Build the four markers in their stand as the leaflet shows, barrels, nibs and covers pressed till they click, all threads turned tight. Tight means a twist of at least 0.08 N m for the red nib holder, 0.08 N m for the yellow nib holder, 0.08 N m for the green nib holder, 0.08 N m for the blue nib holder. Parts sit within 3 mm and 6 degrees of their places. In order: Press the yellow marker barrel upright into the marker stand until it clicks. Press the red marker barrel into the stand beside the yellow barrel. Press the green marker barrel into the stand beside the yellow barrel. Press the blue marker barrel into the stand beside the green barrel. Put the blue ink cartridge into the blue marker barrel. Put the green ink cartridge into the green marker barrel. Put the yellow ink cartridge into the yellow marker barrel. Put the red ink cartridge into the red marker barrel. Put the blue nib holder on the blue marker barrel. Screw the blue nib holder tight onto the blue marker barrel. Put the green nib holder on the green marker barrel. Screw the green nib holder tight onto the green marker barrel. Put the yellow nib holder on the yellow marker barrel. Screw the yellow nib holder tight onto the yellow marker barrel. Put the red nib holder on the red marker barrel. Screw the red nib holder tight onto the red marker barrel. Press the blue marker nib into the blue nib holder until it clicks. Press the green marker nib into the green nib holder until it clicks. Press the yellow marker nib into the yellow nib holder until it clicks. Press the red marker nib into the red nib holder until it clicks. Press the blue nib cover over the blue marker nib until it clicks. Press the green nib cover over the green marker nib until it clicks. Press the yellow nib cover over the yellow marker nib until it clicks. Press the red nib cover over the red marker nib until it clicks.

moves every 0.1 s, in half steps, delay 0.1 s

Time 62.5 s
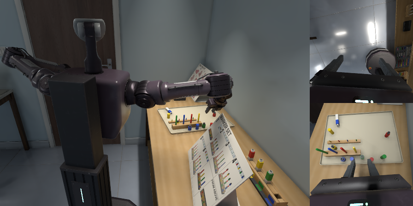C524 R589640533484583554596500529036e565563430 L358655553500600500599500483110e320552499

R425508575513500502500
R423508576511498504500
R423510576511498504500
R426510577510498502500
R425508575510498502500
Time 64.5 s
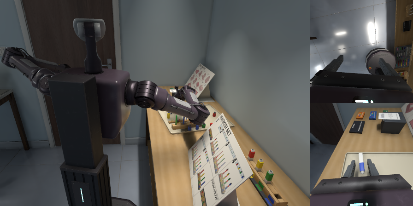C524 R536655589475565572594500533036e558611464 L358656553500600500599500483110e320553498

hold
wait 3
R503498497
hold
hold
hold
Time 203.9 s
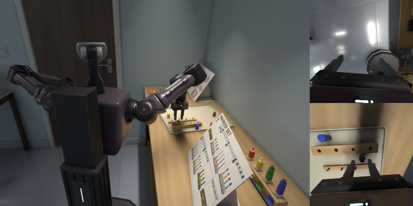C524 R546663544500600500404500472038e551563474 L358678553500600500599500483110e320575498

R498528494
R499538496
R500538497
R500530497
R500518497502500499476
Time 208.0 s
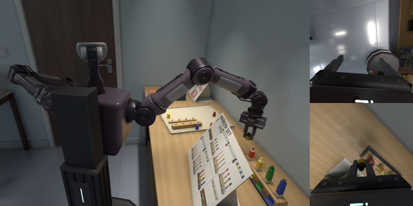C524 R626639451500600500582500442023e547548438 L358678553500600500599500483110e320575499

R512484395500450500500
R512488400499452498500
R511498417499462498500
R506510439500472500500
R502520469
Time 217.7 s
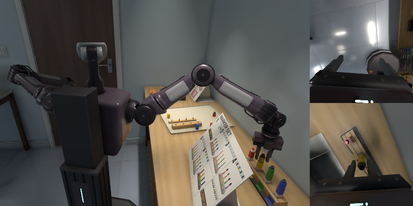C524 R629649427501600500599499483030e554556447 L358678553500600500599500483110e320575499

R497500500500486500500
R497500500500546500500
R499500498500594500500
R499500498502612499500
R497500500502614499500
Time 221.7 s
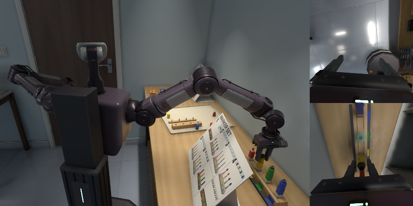C524 R629650427500600500406500467034e550554430 L358678553500600500599500483110e320575499

R499498498502384499500
R499498498502386499500
R497498497502386499500e502494533
R499498498500386500500
R499498498500386500500
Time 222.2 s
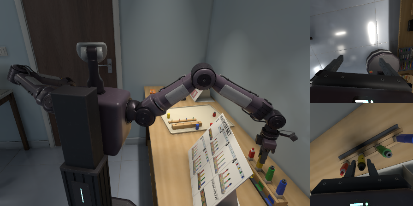C524 R629650426500600500487500401034e550552439 L358678553500600500599500483110e320575499

R499498498502386499500
R499498498502386499500
R499498498500384500500
R497498500501384502480
R497498500501386502500
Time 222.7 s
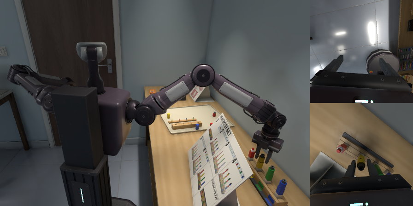C524 R629650427500600499583500444034e552555445 L358678553500600500599500483110e320575499

R499498498500394500500
R499498498500434500500
hold
hold
hold
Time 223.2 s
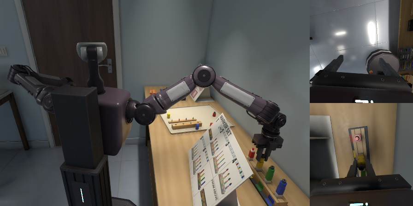C524 R629650427500600500600500502023e554557448 L358678553500600500599500483110e320575499

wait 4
R496498498
hold
hold
R497498500500548500500
R497498500500596500500
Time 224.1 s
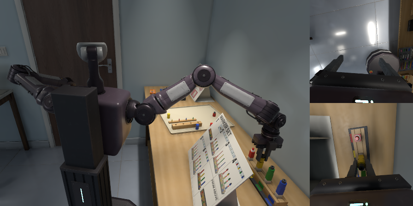C524 R629650427500600499600500497023e553556447 L358678553500600500599500483110e320575499

R497498500502614499500
R497498500502616499500
R497498500503616500500
R497498500503614500500
R497498500500614500500
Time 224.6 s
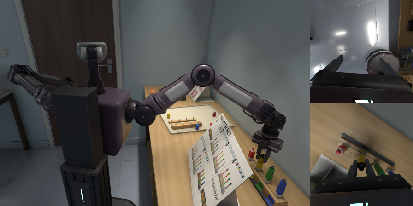C524 R629650427500600500544500410023e551553440 L358678553500600500599500483110e320575499

R497498500500614500500
R497498500502614499500
R497498500502616499500
R497498500502614499500
R500498500501614502500
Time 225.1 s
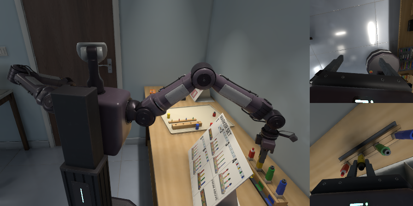C524 R629650427500600500440500420023e549553433 L358678553500600500599500483110e320575499

R500498500501614502500
R498498501502614499500
R497498500502614499500e503512479
R499498498502616499500
R499498498500616500500
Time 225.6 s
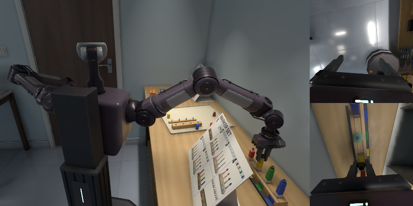C524 R629650427500600500401500517023e551557426 L358678553500600500599500483110e320575499

R500498500500614500500
R499498498500614500500
R499498498502614499500
R499498498502614499500
R499498498500614500511e510526487
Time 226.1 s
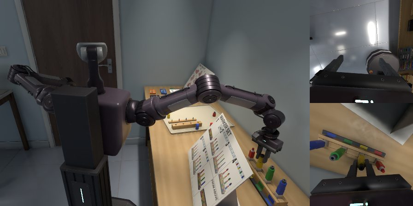C524 R629650427500600500471500596023e553564420 L358678553500600500599500483110e320575499

R499498498500616500500
R497498500500608500500
R497498500502566499500
R499500498502514499500
R497498497500454500500
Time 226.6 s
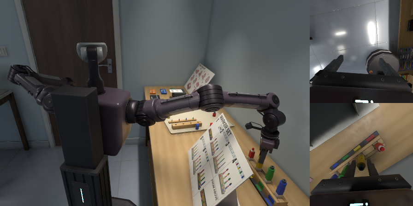C524 R629650427500600500552500586034e555569417 L358678553500600500599500483110e320575499

R499498498500406500500
R497498500500388500500e491468521
R499498498500386500500
R497498497500384500500
R497498497500384500500
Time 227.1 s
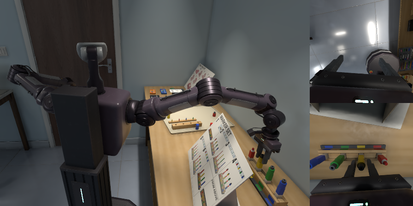C524 R629650427500600500464500593034e553562422 L358678553500600500599500483110e320575499

R497498500500386500500
R497498500502386499500
R499498498502384499500
R499496498500386500500
R499498498500386500500e493480532
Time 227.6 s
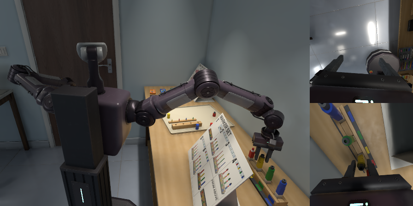C524 R629650427500600500400500510034e551556427 L358678553500600500599500483110e320575499

R499498498502386499500
R496498498502386499500
R499496498502386499500
R499498498500386500500
R499500498500386500500
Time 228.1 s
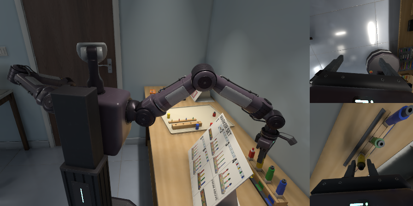C524 R629650427500600500446500416034e550553435 L358678553500600500599500483110e320575499

R499498498502386499500
R499498498502386499500
R497498497502384499500
R499498498500386500500
R500498500500386500500
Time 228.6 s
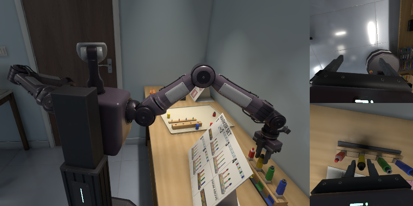C524 R629650427500600500541500409034e551553440 L358678553500600500599500483110e320575499

R499498498500386500480
R496498498500386500500
R497498497503394500500
R499498498503434500500
R497498500500486500500
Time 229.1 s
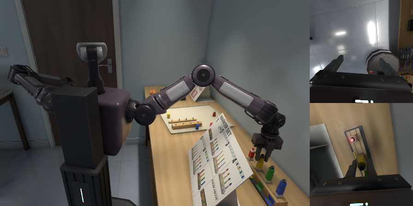C524 R629650427500600500600500492024e553556447 L358678553500600500599500483110e320575499

R499498498500546500500
R499498498500592500500
R499500498500608500500
R497500500500612500500
R497500500500612500500
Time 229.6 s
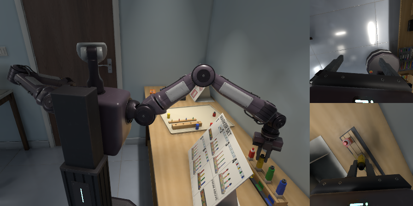C524 R629650427500600500579500439023e551554443 L358678553500600500599500483110e320575499

R497500500500612500500
R497500500500612500500
R499500498500612500500
R499500498502612499500e499500480
R499500498502612499500
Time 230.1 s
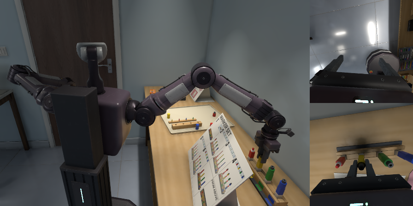C524 R629650427500600499483500401023e550552436 L358678553500600500599500483110e320575499

R497500500501612502500
R497500500501612502500
R497498500500612500500
R497498500500612500500
R499500498502612499500
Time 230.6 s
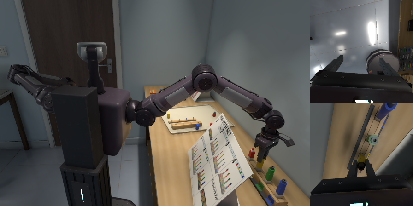C524 R629650427500600499405500468023e550555429 L358678553500600500599500483110e320575499

R499500498502612499500
R499500498503612500500
R499498498501612502500
R497500500500612500500e508520485
R497500500502610499500
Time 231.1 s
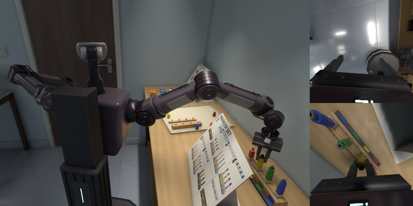C524 R629651427500600500427500568023e552560423 L358678553500600500599500483110e320575499

R497500500502600499500
R497500500501590502500
R497498500501584502500
R497498500500578500500
R497498500500548500500
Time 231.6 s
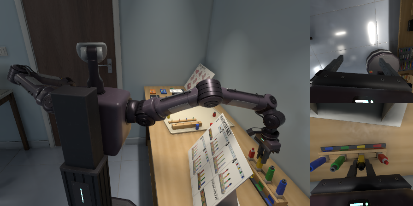C524 R629651427500600500506500600024e554566418 L358678553500600500599500483110e320575499

hold
hold
R499498498500502500511
hold
hold
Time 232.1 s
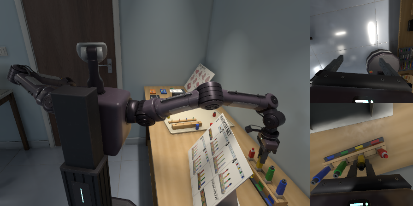C524 R629651427500600499519501598023e554567418 L358678553500600500599500483110e320575499

hold
R499498498
hold
hold
R497490497
R499478498
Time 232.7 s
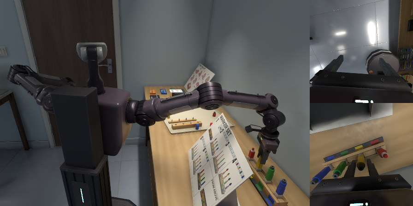C524 R629650427500600499520501598034e554567418 L358678553500600500599500483110e320575499

R499462498
R497452503502498499500e493474516
R496448511502492499500e489464528
R497450527500486500504e490464535
R496466554500474500500e496474538
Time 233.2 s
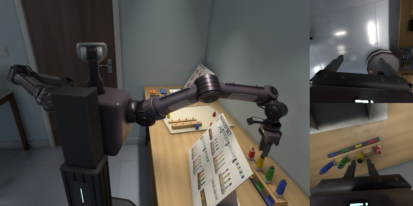C524 R629638430500600500514500599034e552559424 L358678553500600500599500483110e320575499

R497486576500462500500
R496502588500454500500
R497512595501450502500
R497518598501450502500
R498518599502450499500
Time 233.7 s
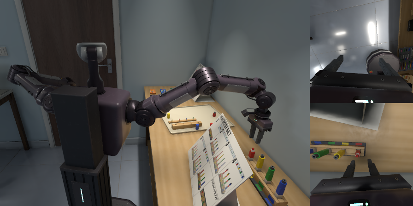C524 R629639455499600500472500596038e554558435 L358678553500600500599500483110e320575499

R496518600502450499500
R495518599500450500500
R495518599500448500500
R496518600502448499500
R496518600502450499500
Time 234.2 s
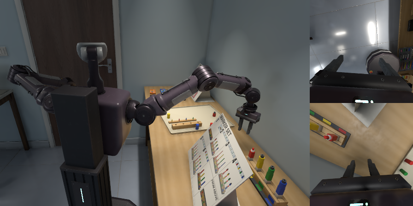C524 R628645483500600499430500571038e556560452 L358678553500600500599500483110e320575499

R497518598502450499500
R497518598503450500500
R497518595503452500500
R496518582502458499500
R498518565502466499500
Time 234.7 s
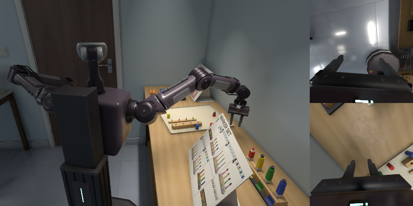C524 R628651509500600499405500533038e555567470 L358678553500600500599500483110e320575498

R500518537502480499500
R499518514502492499500
R500512503
R499506498
hold
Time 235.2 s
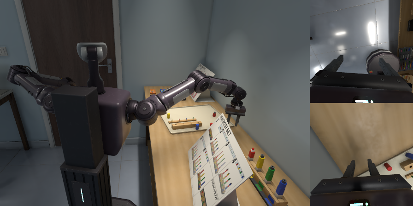C524 R628655515500600500403500523038e555571474 L358678553500600500599500483110e320575498

hold
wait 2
B502501500
B508502500
B516504500
B525507501
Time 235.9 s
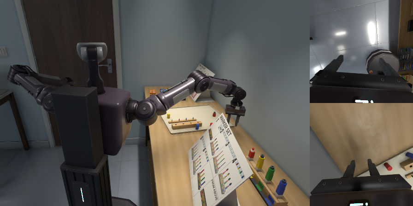C524 R628655515500600500403500524038e555571475 L358678554500600500599500483110e320575500

B533509501
B539511501
B544512501
B548514501
B550514501
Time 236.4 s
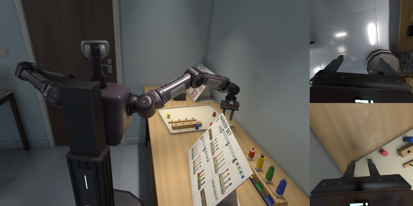C524 R625655539500600500403500523038e553571501 L356678577500600500599500483110e317575525

B551514501
B551514501
B548513501
B544512501
B539511501
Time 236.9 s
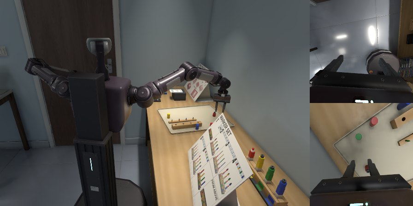C524 R622656568500600500403500523038e550571529 L352678605500600500599500484110e314575552

B534510500
B526507500
B518505500
B509503500
hold
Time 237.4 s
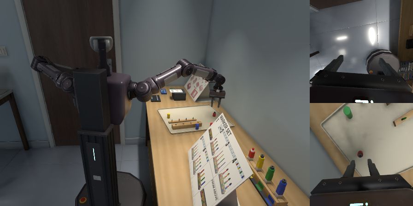C524 R620655583500600500403500523038e548571541 L350678620500600500599500484110e313576564

hold
hold
hold
hold
hold
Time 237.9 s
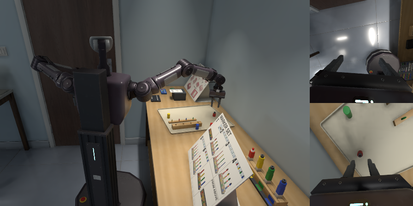C524 R620655583500600500403500523038e548571542 L350678620500600500599500484110e313575565

hold
hold
hold
hold
R499520493
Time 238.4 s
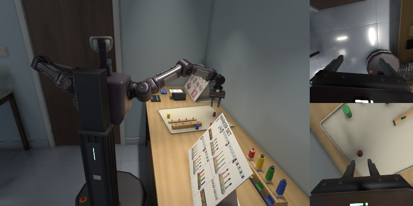C524 R620655584500600500403500523038e548571542 L350678620500600500599500484110e313575565

R501540486
R503552485
R502554487
R499548493
R497538497
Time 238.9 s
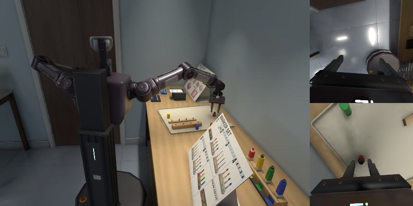C524 R621669581500600500403500523038e551577541 L350678620500600500599500484110e313575565

R497526500
R499516498500502500476
hold
hold
R497498497
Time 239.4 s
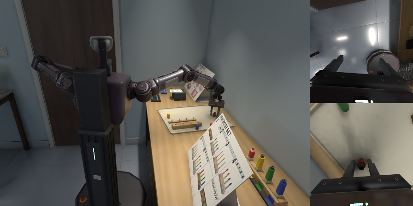C524 R621673581500600500403500524038e552580542 L350678620500600500599500484110e313575565

R497498497
hold
hold
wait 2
R497488497
R497476497500498500500
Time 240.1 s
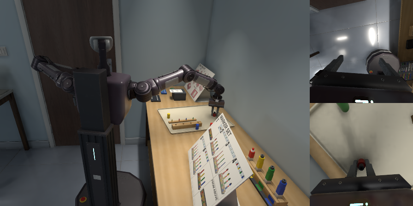C524 R621673581500600500403500524023e552579541 L350678620500600500599500484110e313575565

R498458494500494500500
R498446483500486500500
R498446457500464500500
R497452432500440500500
R498460418500428500500
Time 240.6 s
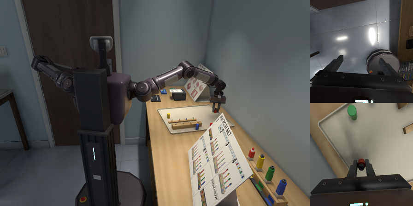C524 R621662575500600500400500503023e550568535 L350678620500600500599500484110e313575565

R498466415500426500500
R499470416500426500500
R499470416500424500500
R498470418500424500500
R497470416500424500500e479466484
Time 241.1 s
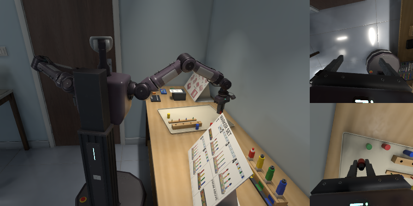C524 R621654554500600501419500442023e546558525 L350678620500600500599500484110e313575565

R498472415500424500500
R498474415500424500500
R499476416500424500500
R499476416500424500500
R498476415500424500500
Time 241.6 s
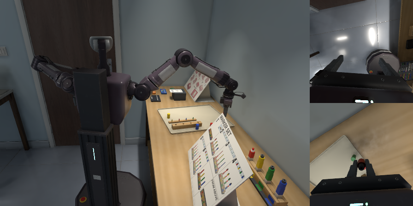C524 R621646529500600500486500401023e541550519 L350678620500600500599500484110e313575565

R499478416500426500500
R499478416499426498500
R498480418500426500500
R499482425500432500500
R499484435500442500500
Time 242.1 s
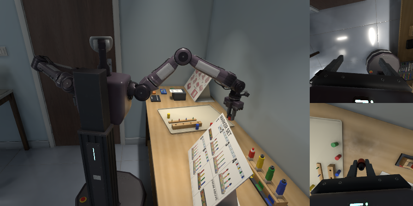C524 R621641506500600500554500416023e540549515 L350678620500600500599500484110e313575565

R498488454500460500500
R498494473500476500500
R498496489500488500500
hold
hold
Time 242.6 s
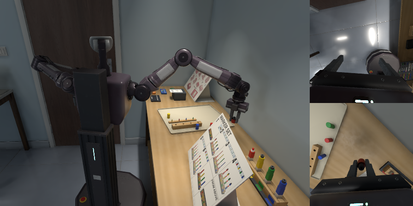C524 R621639497500600500575500434023e541550513 L350678620500600500599500484110e313575565

B499500500
B493498500
B481494500
R499498493 B467490500
B456487499
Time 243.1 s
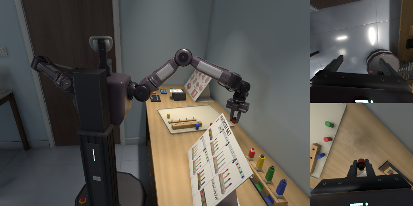C524 R621639493500600499575500434023e542550505 L351679615500600499599500484110e313575556

B448484499
B444483499
B444483499
B447484499
B453485500
